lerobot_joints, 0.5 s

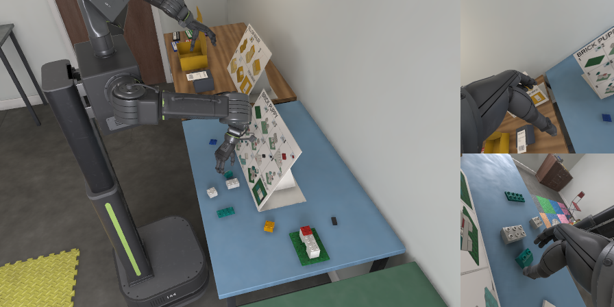R joints 80 16 -130 82 111 -75 -147, 376 -136 44, 0 0 -100, -91 -41 0, 49, tips 13 8 105, 20 70 105, 5 70 105, -8 34 56, -18 33 50. L joints 145 57 -126 134 83 -69 75, 435 189 431, 0 0 -100, -100 0 0, 81, tips 13 10 103, 18 -89 104, 3 -90 105, -11 -90 102, -24 -88 86. Torso joints 816. Base. Camera 30 -1092 1020, 27 70 -66, 91 -40 -6
{"right_j1.pos": 79.7, "right_j2.pos": 16.4, "right_j3.pos": -129.7, "right_j4.pos": 81.9, "right_j5.pos": 111.2, "right_j6.pos": -75.4, "right_j7.pos": -146.6, "right_grip.pos": 61, "right_thumb_x.pos": 12.6, "right_thumb_y.pos": 8.3, "right_thumb_z.pos": 104.8, "right_index_x.pos": 19.5, "right_index_y.pos": 70.2, "right_index_z.pos": 105.2, "right_middle_x.pos": 5.1, "right_middle_y.pos": 70.4, "right_middle_z.pos": 105.0, "right_ring_x.pos": -8.4, "right_ring_y.pos": 33.9, "right_ring_z.pos": 55.7, "right_little_x.pos": -18.3, "right_little_y.pos": 33.0, "right_little_z.pos": 50.2, "left_j1.pos": 144.8, "left_j2.pos": 56.8, "left_j3.pos": -125.7, "left_j4.pos": 133.9, "left_j5.pos": 82.5, "left_j6.pos": -68.5, "left_j7.pos": 75.4, "left_grip.pos": 100, "left_thumb_x.pos": 12.6, "left_thumb_y.pos": 10.4, "left_thumb_z.pos": 103.3, "left_index_x.pos": 17.7, "left_index_y.pos": -89.1, "left_index_z.pos": 104.2, "left_middle_x.pos": 3.3, "left_middle_y.pos": -89.6, "left_middle_z.pos": 105.2, "left_ring_x.pos": -10.5, "left_ring_y.pos": -90.1, "left_ring_z.pos": 102.1, "left_little_x.pos": -23.6, "left_little_y.pos": -87.9, "left_little_z.pos": 85.7, "t1.pos": 815.6, "forward.pos": 0.0, "left.pos": 0.0, "turn_left.pos": 0.0}

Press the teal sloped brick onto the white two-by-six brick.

{"right_j1.pos": 77.5, "right_j2.pos": 15.5, "right_j3.pos": -129.8, "right_j4.pos": 78.8, "right_j5.pos": 110.6, "right_j6.pos": -74.9, "right_j7.pos": -147.8, "right_grip.pos": 59, "right_thumb_x.pos": 12.6, "right_thumb_y.pos": 10.3, "right_thumb_z.pos": 104.8, "right_index_x.pos": 19.5, "right_index_y.pos": 68.2, "right_index_z.pos": 105.2, "right_middle_x.pos": 5.1, "right_middle_y.pos": 68.4, "right_middle_z.pos": 105.0, "right_ring_x.pos": -8.4, "right_ring_y.pos": 33.9, "right_ring_z.pos": 55.8, "right_little_x.pos": -18.1, "right_little_y.pos": 33.0, "right_little_z.pos": 50.3, "left_j1.pos": 144.8, "left_j2.pos": 56.8, "left_j3.pos": -125.7, "left_j4.pos": 133.8, "left_j5.pos": 82.5, "left_j6.pos": -68.5, "left_j7.pos": 75.4, "left_grip.pos": 100, "left_thumb_x.pos": 12.6, "left_thumb_y.pos": 10.4, "left_thumb_z.pos": 103.3, "left_index_x.pos": 17.7, "left_index_y.pos": -89.1, "left_index_z.pos": 104.2, "left_middle_x.pos": 3.3, "left_middle_y.pos": -89.6, "left_middle_z.pos": 105.2, "left_ring_x.pos": -10.5, "left_ring_y.pos": -90.1, "left_ring_z.pos": 102.1, "left_little_x.pos": -23.6, "left_little_y.pos": -87.9, "left_little_z.pos": 85.7, "t1.pos": 815.6, "forward.pos": -0.2, "left.pos": 0.1, "turn_left.pos": 0.0}
